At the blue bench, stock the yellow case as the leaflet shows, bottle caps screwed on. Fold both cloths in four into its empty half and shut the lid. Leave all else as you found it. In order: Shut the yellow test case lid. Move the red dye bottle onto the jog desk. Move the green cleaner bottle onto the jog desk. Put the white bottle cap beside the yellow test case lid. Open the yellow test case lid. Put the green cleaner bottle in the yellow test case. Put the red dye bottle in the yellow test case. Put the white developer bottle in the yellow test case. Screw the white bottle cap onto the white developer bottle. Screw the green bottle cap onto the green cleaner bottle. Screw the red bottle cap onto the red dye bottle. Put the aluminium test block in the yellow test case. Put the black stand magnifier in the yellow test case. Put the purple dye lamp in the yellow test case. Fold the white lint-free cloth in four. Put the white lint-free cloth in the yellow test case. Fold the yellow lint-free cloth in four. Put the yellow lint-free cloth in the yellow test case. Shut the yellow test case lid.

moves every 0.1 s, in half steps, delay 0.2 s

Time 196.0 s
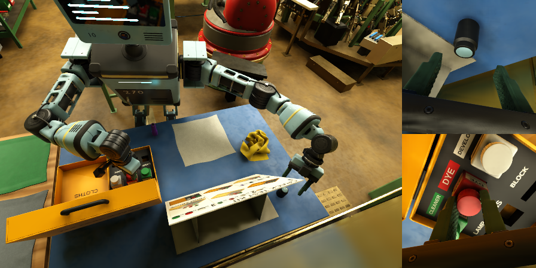C552 R439685337500600498417501556029e368644365 L599685326467585460577500436069e574640412

R498504499500532500500
R498504499499532502500
R498502499499532502500
R499502502500534500500
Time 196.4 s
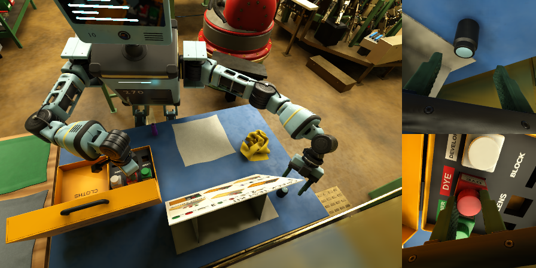C552 R439685337500600498433501574029e368645365 L598685326467585460577500436069e574640412

R497504501501534498500
R500500500500496500500
hold
hold
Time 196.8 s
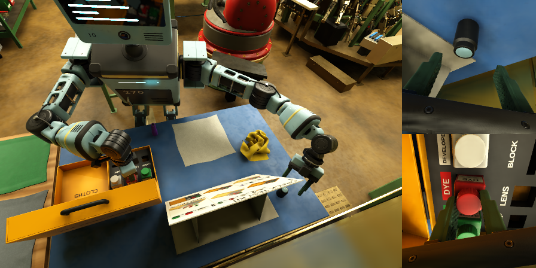C552 R439685337499600498448501585029e369645365 L599685326467585460577500436069e574640412

hold
hold
R498500499500500500515
hold
R500500500
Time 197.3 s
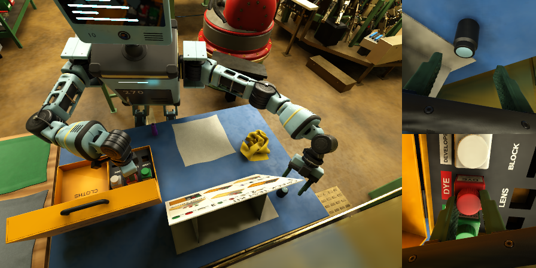C552 R438685337499600498443501582041e369645365 L598685326467585460577500436069e574640412

hold
R502498501
R500490500
R500478500e498478499
R499464502e496458498
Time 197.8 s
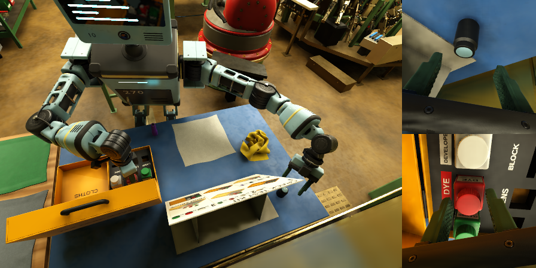C552 R439684337499600498443501582044e369645365 L598685326467585460577500436069e574640412

R498456504e496450498
R499470502e498466499
hold
R500500500
